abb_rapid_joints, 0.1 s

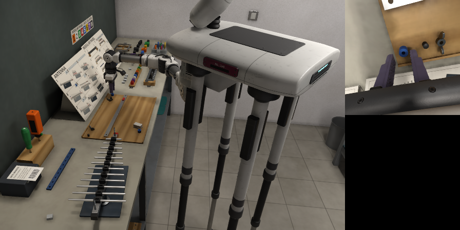R joints 33 86 -90 60 87 -88 -10, 898 -31 48, 0 0 -100, -60 80 0, 28. Torso joints 678. Base. Camera -476 970 917, 55 -64 -53, -74 -67 4
MoveAbsJ [32.8,86.5,-90.2,60.1,87.2,-87.8,-9.5], vmax, fine, tool0;
g_MoveTo 27.9;
Set_torso [677.7];
Set_base [0.0,0.0,0.0];

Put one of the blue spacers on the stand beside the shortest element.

MoveAbsJ [32.7,86.3,-92.0,59.9,88.0,-86.2,-9.4], vmax, fine, tool0;
Set_torso [678.5];
